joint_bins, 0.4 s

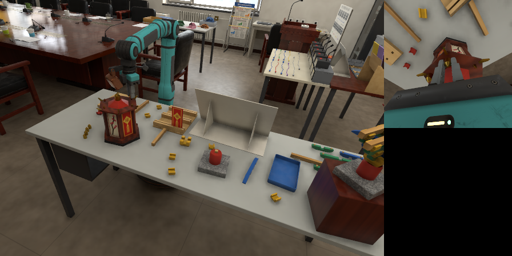R joints 13 -12 107 0 85 31, 524 -105 999, 0 0 -100, 70 72 0, 17. Camera 1557 223 1518, -83 0 -56, -5 100 7

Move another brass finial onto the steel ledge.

133 128 120 128 136 115 0
